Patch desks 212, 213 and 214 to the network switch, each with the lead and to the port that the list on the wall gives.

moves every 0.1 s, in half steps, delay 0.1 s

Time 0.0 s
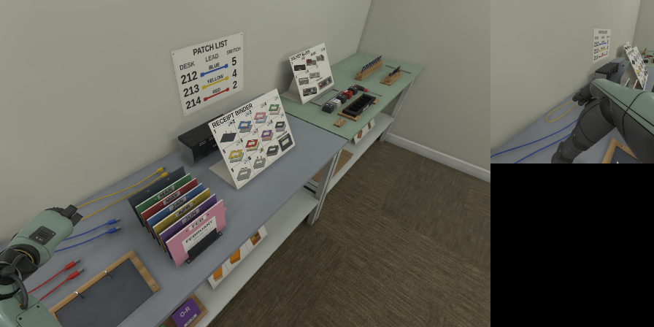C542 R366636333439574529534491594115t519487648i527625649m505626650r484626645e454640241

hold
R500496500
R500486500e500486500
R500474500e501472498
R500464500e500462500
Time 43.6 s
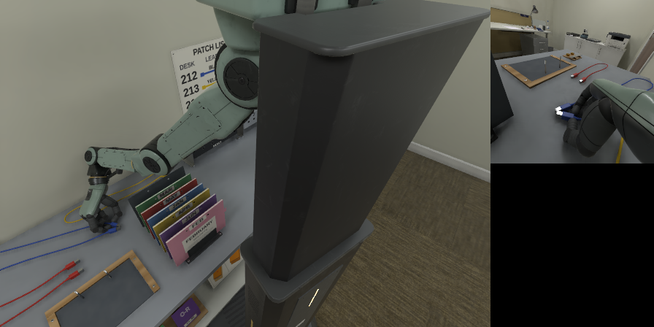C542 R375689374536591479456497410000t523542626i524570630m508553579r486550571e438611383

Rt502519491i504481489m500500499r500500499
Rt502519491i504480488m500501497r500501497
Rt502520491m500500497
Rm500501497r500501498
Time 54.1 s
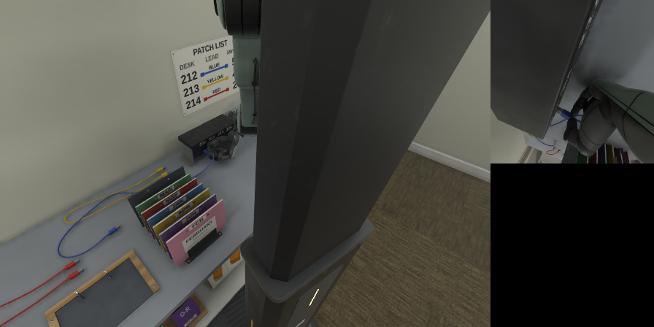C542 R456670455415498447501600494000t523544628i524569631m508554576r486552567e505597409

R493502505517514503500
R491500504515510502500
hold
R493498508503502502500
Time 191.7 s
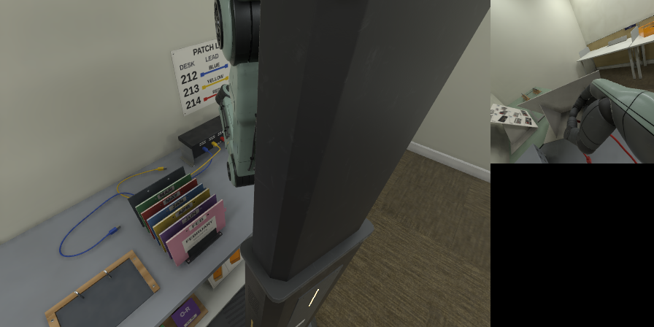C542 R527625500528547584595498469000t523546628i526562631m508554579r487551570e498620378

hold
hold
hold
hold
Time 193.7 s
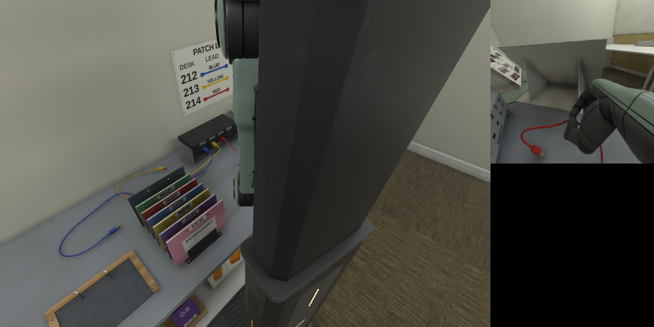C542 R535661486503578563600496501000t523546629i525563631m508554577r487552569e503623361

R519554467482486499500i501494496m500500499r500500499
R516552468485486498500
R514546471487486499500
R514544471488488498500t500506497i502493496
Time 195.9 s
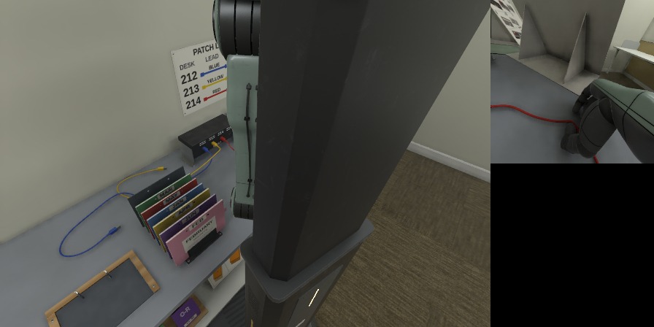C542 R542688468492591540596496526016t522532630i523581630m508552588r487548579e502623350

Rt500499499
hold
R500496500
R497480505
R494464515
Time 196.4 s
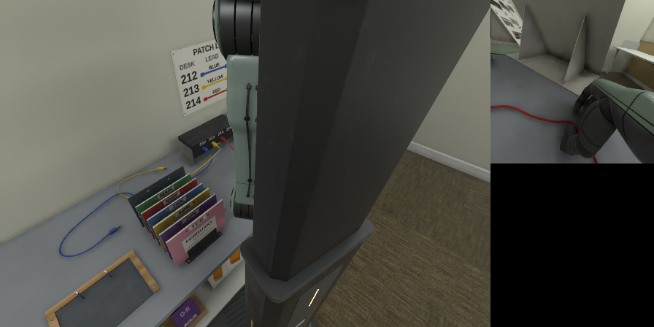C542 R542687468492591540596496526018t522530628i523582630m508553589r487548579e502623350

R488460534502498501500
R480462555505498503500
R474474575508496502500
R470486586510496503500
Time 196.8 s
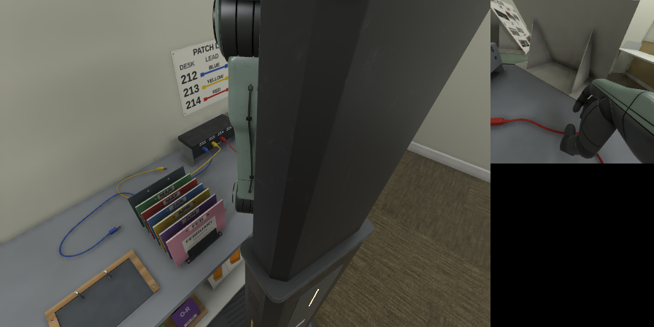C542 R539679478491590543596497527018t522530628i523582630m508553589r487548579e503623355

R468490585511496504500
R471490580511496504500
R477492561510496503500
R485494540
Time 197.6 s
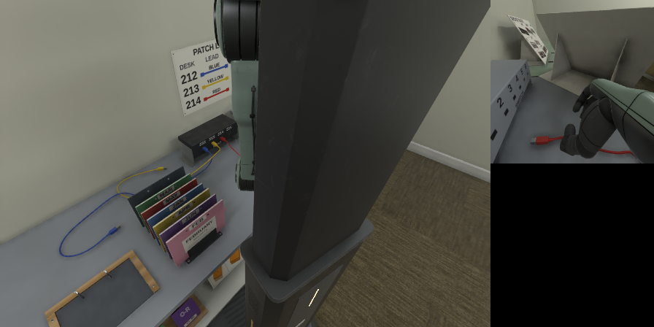C542 R531676501486585551595497531018t522530628i523582630m508553589r487548579e505621373

hold
R484508512500494500500t500501500i500499500
R466518524500486500500t500502500i500498500
R451526534500480500500t500501500i500499500
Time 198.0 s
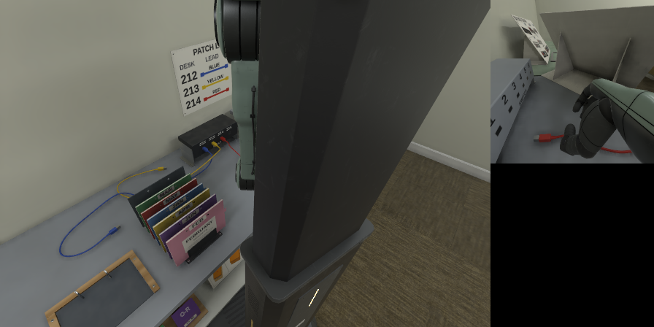C542 R528677502484585551594497534017t522531628i523581630m508553589r487548579e504621374

R446532539500478500500
R457534531500482500500
R474538518500488500500
R489534508
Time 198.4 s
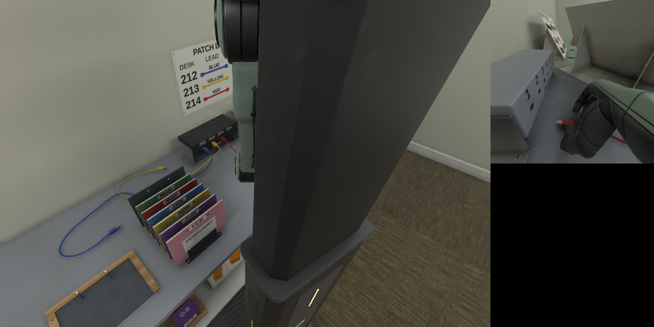C542 R518685510478585548588497547016t522532628i523581630m508553589r487548579e504620380

R497526501
R500514500
hold
Rt499499501
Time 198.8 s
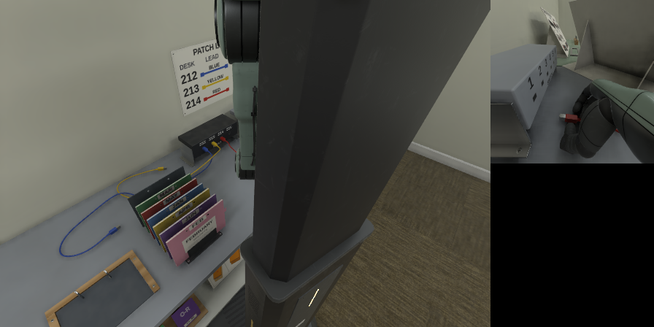C542 R517688510477585548588497548016t523532628i523581630m508553589r487548579e504619383

Rt499499502
Rt498499502
Rr500500501
hold
Rt498499502
Rt499501501i500499500
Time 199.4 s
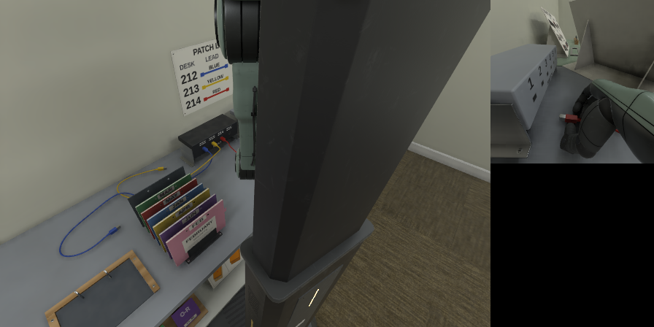C542 R517688510477585548587497548016t523532628i523581630m508553589r487548580e504619383

Rt499504501i500496501
R500510500
Rt499504500i500495500
R500510500i501494499
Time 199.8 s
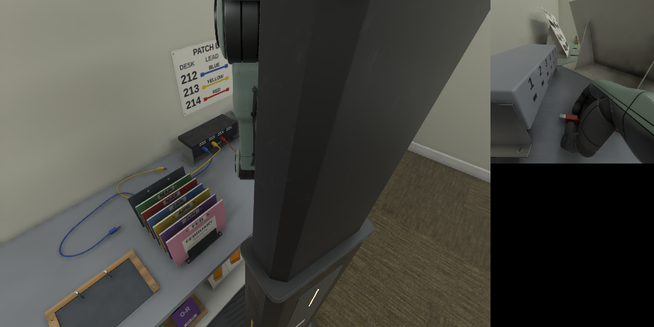C542 R517688510477585548587497548012t523535628i523578631m508553589r487548580e504619383

R502510501i501494500
Rt499502501i501495500
Rt499502501i501495500
Rt499503501i501495500
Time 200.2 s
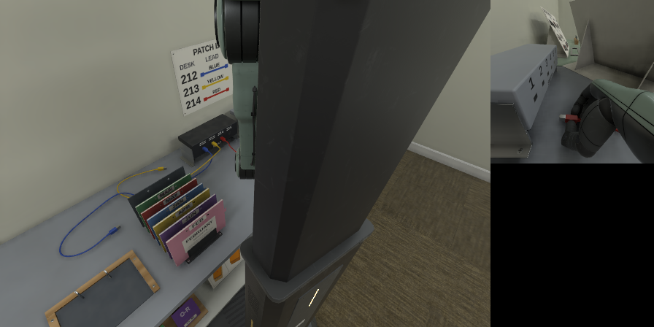C542 R517689511477585548588497548006t523537628i524571631m508553589r487548580e504619383

Rt499503501i500495500
Rt499499501i500499500
Rt499508497i501492495m500500498r500500498
Rt500517492i503484490m500500496r500500496
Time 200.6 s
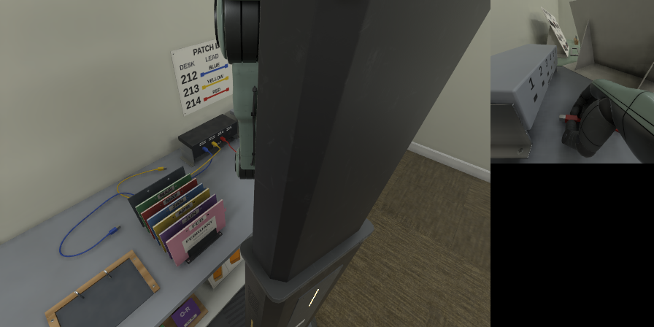C542 R517688511477585548588497548002t524539629i525567631m508553589r487548580e504619383

R499508497t501523488i504479486
R499508497m500500496r500500496
Rt501522489m500500496r500500497
R501504498i504479486m500500496r500500497
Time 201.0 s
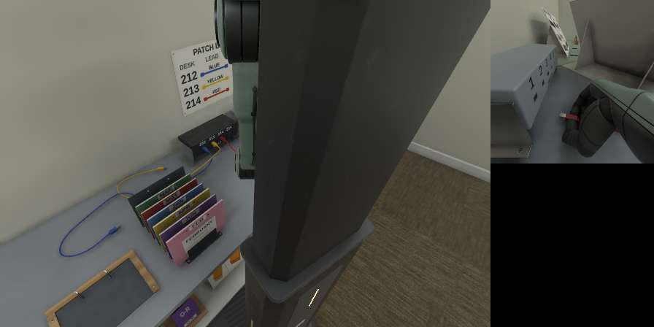C542 R517689511477585548588497548000t524540628i526566630m508553585r487548576e504619383

R503488499t501522488m500500496r500501497
R505464503498502499500
R509432508500506500500t501518490i504481488m500500497r500501497
R511412509500506500500t501514493i503485491m500500497r500501497
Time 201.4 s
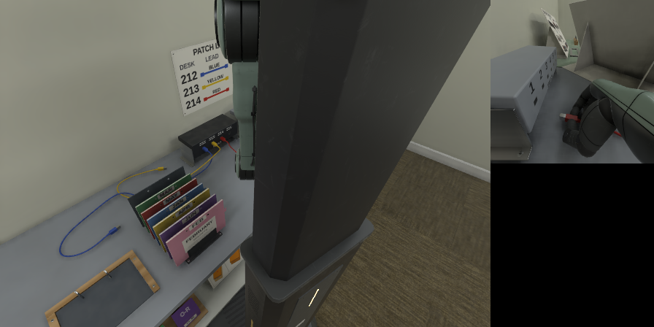C542 R517685511477585547588497548000t523541629i525566631m508553580r487549572e504619382

R512404511498506499500t501516492i503484490m500500497r500501497
R510402515498506499500t501518491i503482489m500501497r500501498
R505408532498506499500t501520489i503480487r500501498
R497420551498506499500t502522487i504479485
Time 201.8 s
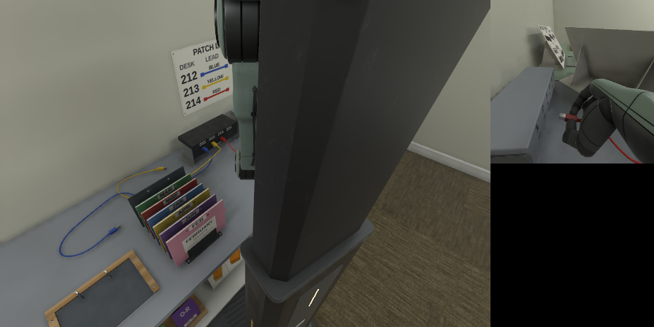C542 R520664513480585548590497543000t524541629i526566631m508553576r487551568e504619383

R487446573498506499500i504479485
R478476588498506499500t502519490i504482488r500501500
R474494591498506499500t501514493i503485491m500501499r500501499
R474500587498506499500t502516491i504484489r500501500
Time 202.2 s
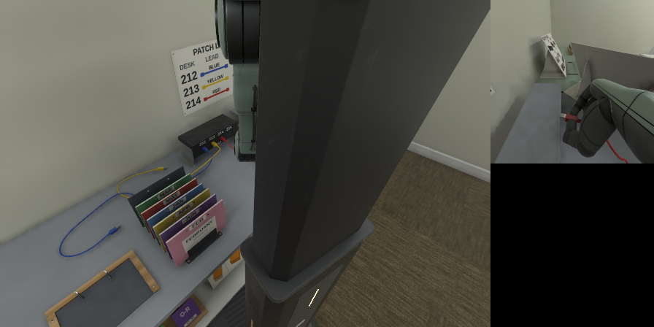C542 R518652528483586548592497539000t523541629i525566631m508554575r487552567e502613400

R478504577500506500500t502519490i504482488m500500501
R481506567500504500500t502521488i504480486m500499501
R483512555500504500500t503522487i505479485
R489520533r500499500
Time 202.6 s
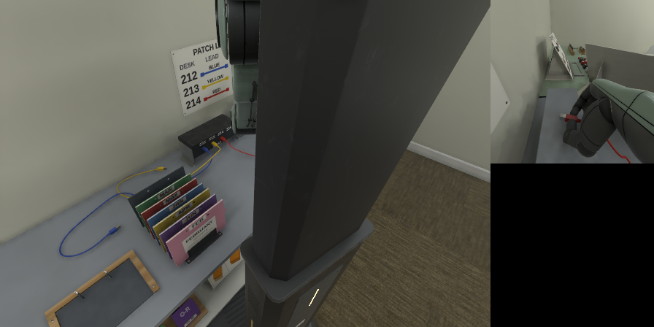C542 R513654546485587548594497535000t523541629i525566631m508554575r487552567e500600419

R496528511
R499528502
R501522498t503522488
Rt502518491i504482489r500501500
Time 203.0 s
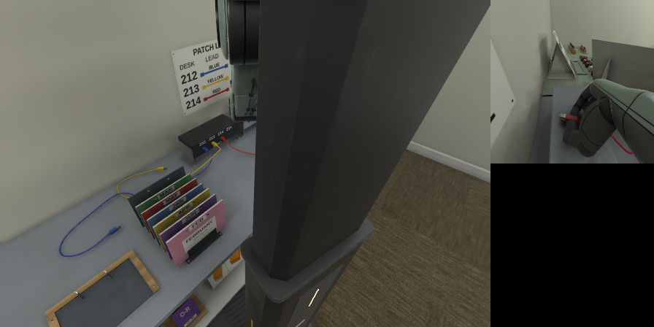C542 R512659551485587548594497534000t523541629i525566631m508554575r487552567e498595426

R501510498t501514493i503485491m500501499r500501499
Rt502516491i504484489
Rt502519490i504482488r500499500
Rt502521489i504479486m500499501
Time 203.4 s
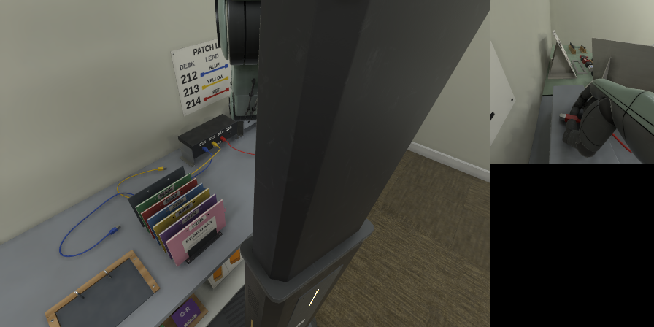C542 R512659551485586548594497534001t523541628i525566631m508555575r486552566e498594426

Rt502522488i505479485
Rt501515493i503485491
Rt500504498i500496498m500501499
Rt500499500i499500500
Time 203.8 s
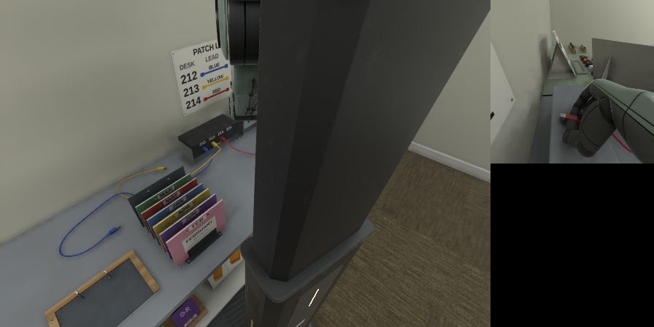C542 R512659551485586548594497534000t523540628i525566631m508554576r487551567e498594426

Ri500501500
Rt500498500i500501500
Ri500501500
Rt499495501i499504500m500500501
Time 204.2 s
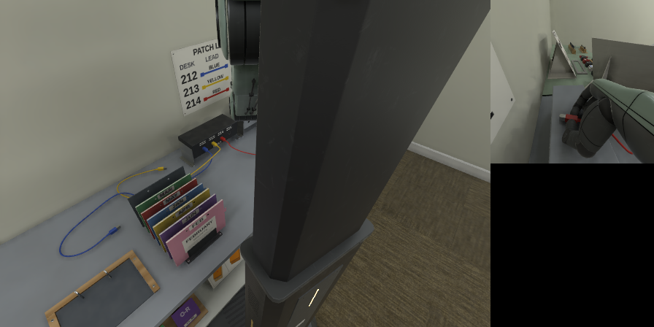C542 R512659551485586548594497534003t524539628i525567631m508555574r487551567e498594426

Rt498491501i498512500m500499506r500498505
Rt498487502i498517500m500499507r500498506
Rt498485503i498517499m500498509r500499506
Rt498488502i499512499m500499508r500499508
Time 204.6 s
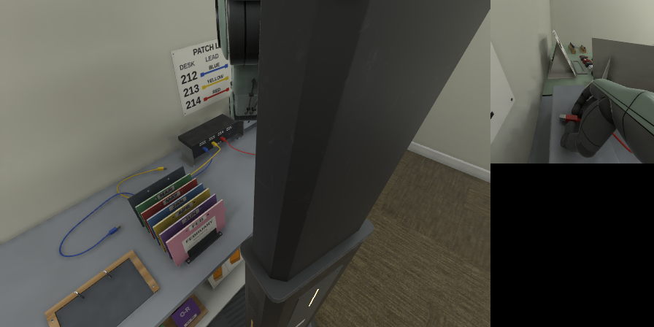C542 R512659551485586548594497534014t524533627i523578630m508554580r487549571e498594426

Rt497491501i499503499m500499506r500499509
Ri500496501m500500504r500499509
Rt497496500i501494501r500500506
R499510497499500497500t497498500
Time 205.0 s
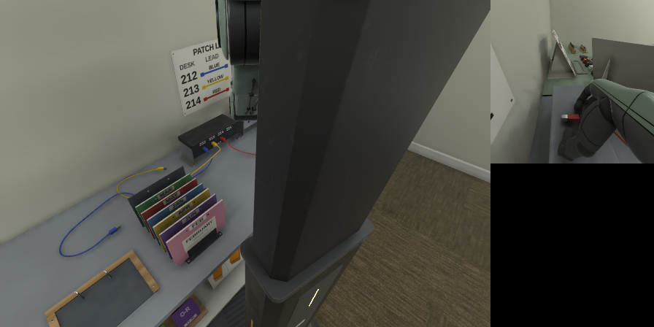C542 R512659551485586548594497534027t523523628i522587630m508552588r487548581e499594426

Rt497499500
R499510497t498500500i500499500r500501500
Rt498501500m500500501r500501499
Rr500500498
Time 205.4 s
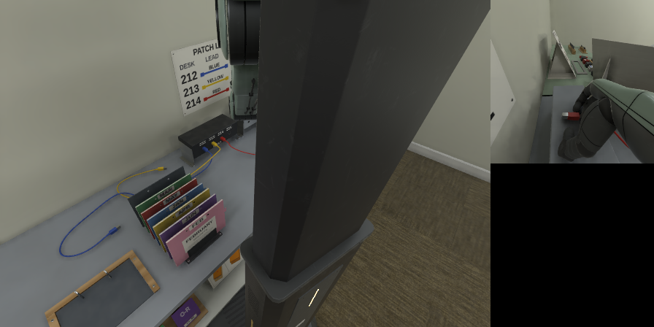C542 R512659551486587548594497534025t523524627i523582630m508553589r487548584e498594426

R502510497t497502500r500500498
Rr500500498
Rt497503501r500500498
hold
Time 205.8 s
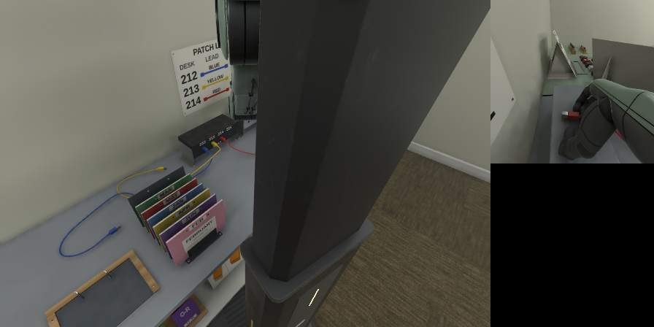C542 R511659551486587548594497534023t522525627i523582630m508553590r487549581e498594426

R504510497
Rt498501502
Rr500499499
hold
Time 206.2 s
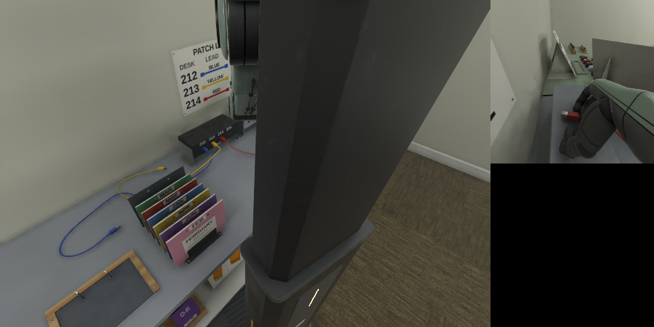C542 R511659551485587548594497534021t522527628i523582630m508553590r487549580e498594426

hold
hold
hold
hold
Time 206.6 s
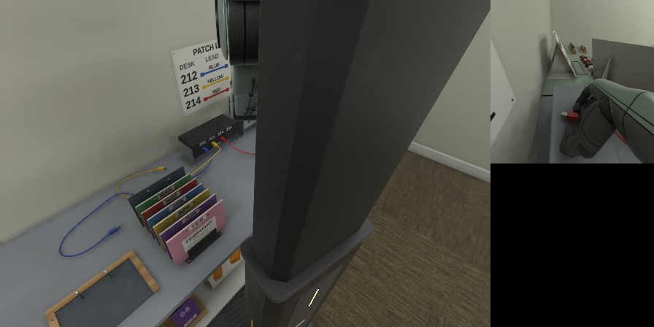C542 R511659551485586548594497534020t522528629i523582630m508553590r487548579e498594426

Rr500500501
R503506499t497499501
R501488498
R503466495r500501500
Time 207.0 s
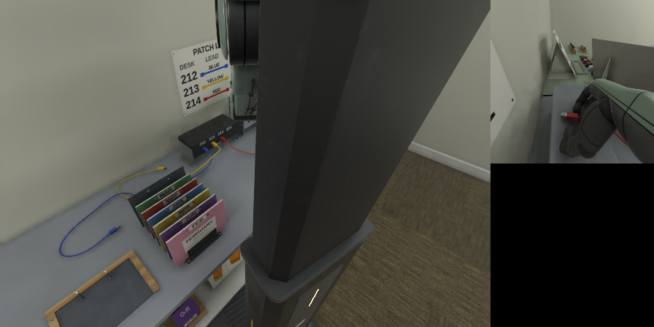C542 R512659551485587548594497534021t522528629i523582630m508553590r487548580e498594426

R506444485t501501500
R511436472t502502499
R510446474t502503499
R508462482
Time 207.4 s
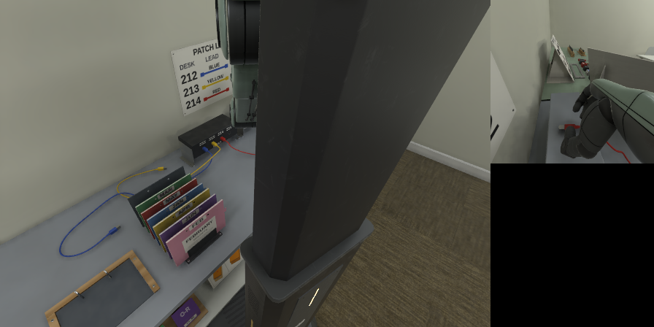C542 R513648548486587548594496534020t521528629i523582630m508553590r487549580e499599420

R503482490
R501494498t501501500
R500500500
hold
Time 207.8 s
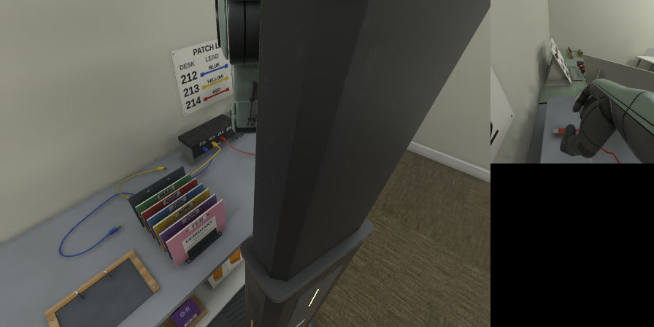C542 R514643545486587548594496534018t522530629i523582630m508553590r487549580e500601418

hold
hold
R500492500e500492500
R500476500e500476500
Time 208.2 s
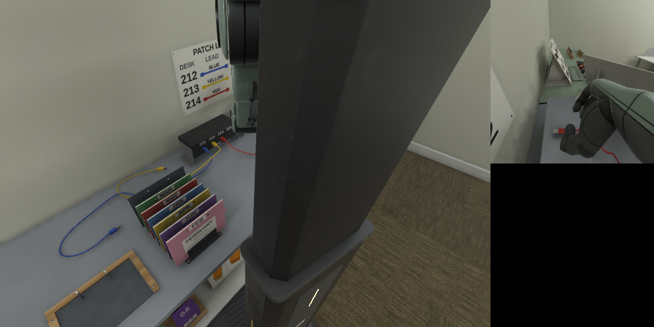C542 R514643545486587548594496534018t522531629i523582630m508553590r487549580e500601418

R500460500e500462500
R500450500e500458500
R500450500e500460500
R500458500e500462500
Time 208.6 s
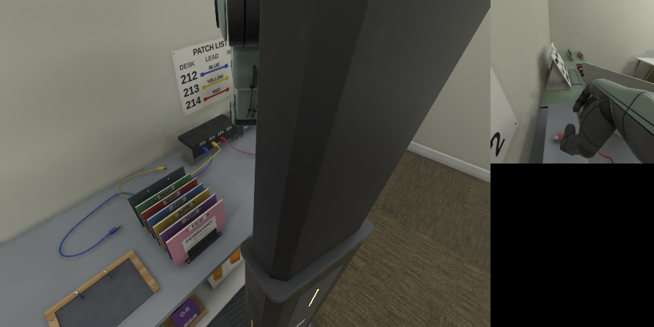C542 R514633545486587548594496534018t522531629i523582630m508553590r487549580e500594418

R500464500e500462500
R500464500e500462500
R498468499e500462500
R498482499e501468498
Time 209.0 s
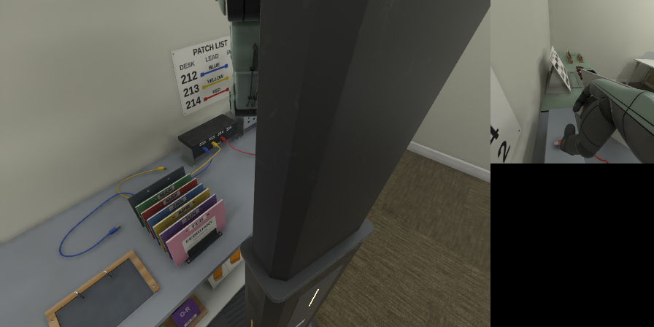C542 R514625545486587548594496534018t522531629i523582630m508553590r487549580e500586418

hold
hold
hold
hold
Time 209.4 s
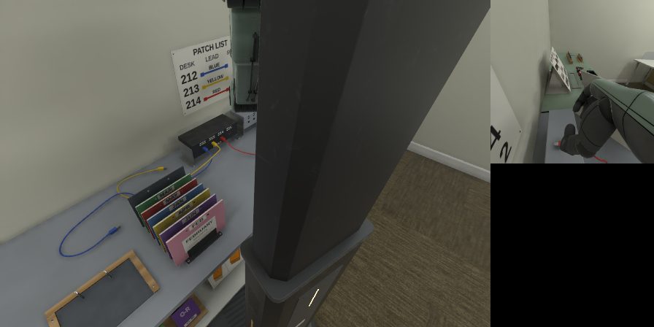C542 R514623545486587548594497534018t522531629i523582630m508553590r487549580e500582418

hold
Rt500499502i500502503m500500501
R500498500t500492510i500512513m499502515
Rt501476519i503528519m498520543
Rt500468517i504536514m499547554
Rt500466507i506527505m501560540
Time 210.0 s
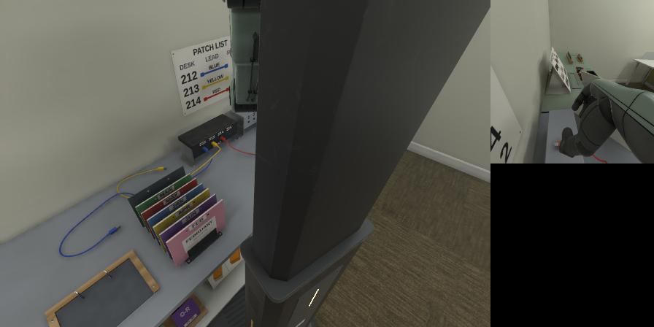C542 R514623545486587548594496534036t523521641i523597645m507555610r487549580e500582418

Rt497480500i506512499m502545517
Rt497490498i504504499m501528502
Ri502503499m501515499
hold
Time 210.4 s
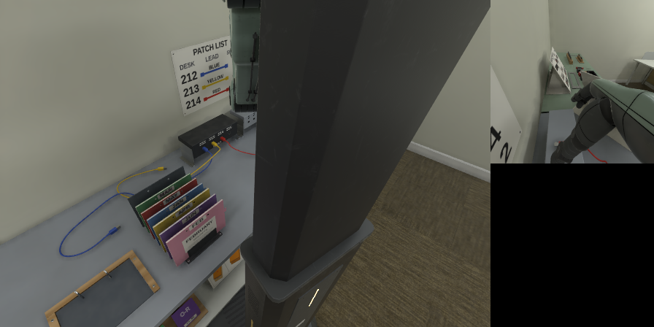C542 R514623545486587548594496534112t521488648i530622650m508617651r487549580e500582418

hold
Rm500501500
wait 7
R506498501496488495500t500507501i500495501m500497500
R510496503492474489500t500510501i500491501m500493500
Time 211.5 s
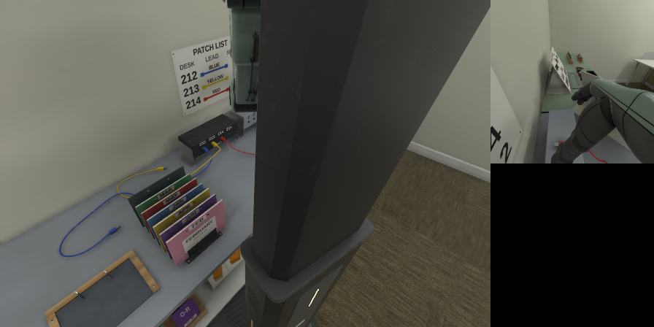C542 R514623545486587548594496534115t520487647i531625649m508626650r487549580e500582418

R514494503490462485500t500512501i500489500m500491500
R519494504487454481500t500511500i500490500m500490500
R521492503489450478500t499511500i500491500m500490500
R522492501490450476500t499511500i500490500m500489500
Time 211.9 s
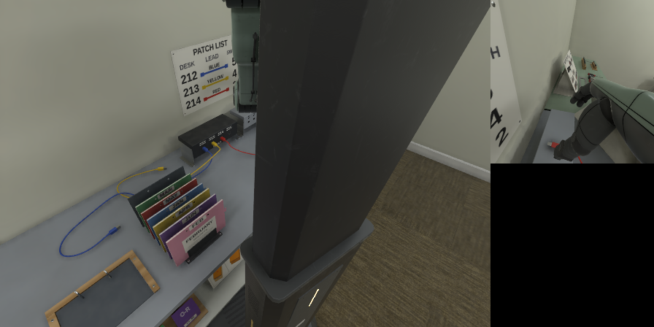C542 R517623545484592536580490559095t520500649i531612650m508616650r487549580e503582418

R523494497490450476500t500511500i500489500m500489500
R521494496492452477500t500511500i500489500m500489500
R523494492492452477500t500510500i500490500m500489500
R524492490492450477500t500510500i500490500m500489500
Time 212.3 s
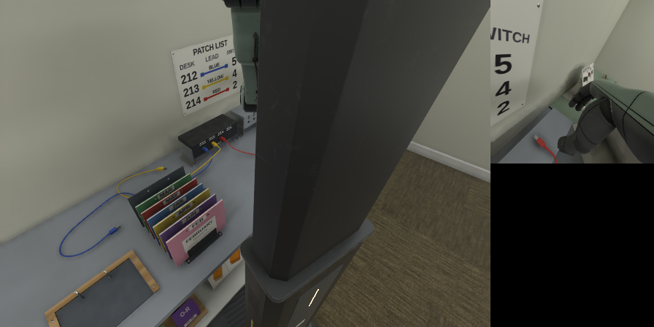C542 R522621544490597524550484585067t519514649i531599650m508602650r487549580e509582417

R525492489494450478500t500509500i500489500m500489500
R525492489494452478500t500509500i500489500m500489500
R526492487494452478500t500509500i500489500m500489500
R528490486494448478500t500508500i500495500m500495500
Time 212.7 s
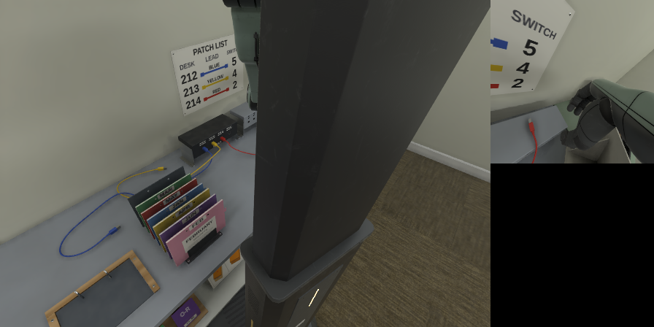C542 R528620542500599516511484598042t519526649i531585650m508588650r487549580e514581418

R529490484495446476500t500503500i500497500m500495500
R533490482496446475500t500499500i500499500m500499500
R537488479498444476500t501507498i500495499m500495499r500500499
R540488479498442476500t500502500i500499500m500499500r500499500
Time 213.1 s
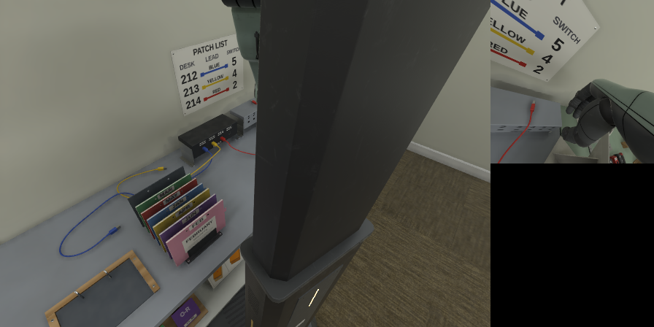C542 R535618538513598515468490594029t519532649i531579650m508581650r487549580e520578420

R544488479499442474500t500504499i500498499m500498499
R547486478499444474500t500498501i500502501m500500501r500500501
R550488476497444473500i500502500
R554488473497444473500
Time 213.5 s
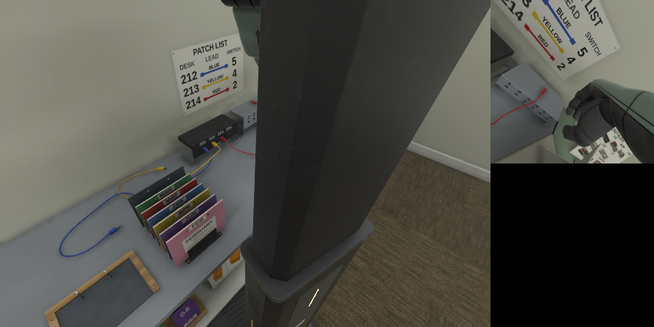C542 R545615533524594523430501571023t520535648i531577650m508578649r487548580e527574422

R556486470497442473500
R560484467496442475500
R561484465495444476500
R555490467495448481500
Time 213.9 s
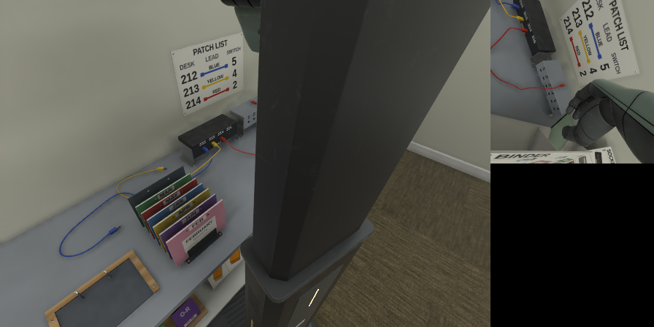C542 R557611527530589534408519533026t520534649i531579650m508579650r487549580e535569425

R546502471495456484500
R530516480497472489500
R514526492497488496500
R503522499
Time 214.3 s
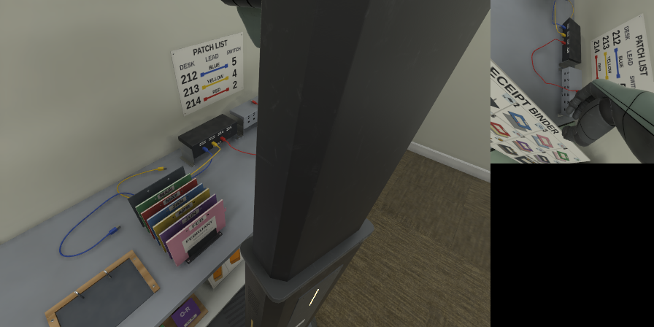C542 R567611521528586543405530502026t520534649i531579650m508579650r487549580e540565426

R498510499
hold
hold
hold
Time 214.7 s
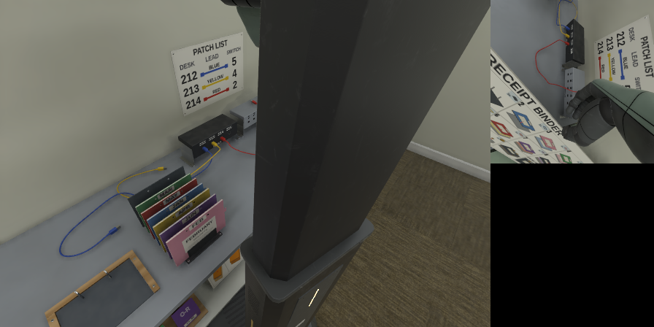C542 R567614521528586542405530500026t520534649i531579650m508579650r487549580e541564426

R508516502500500496500t500503500i500499500m500497500
R516532504500500491500t500505500i500496500m500495500
R520540505500500488500
R523540504501500487500i500496500
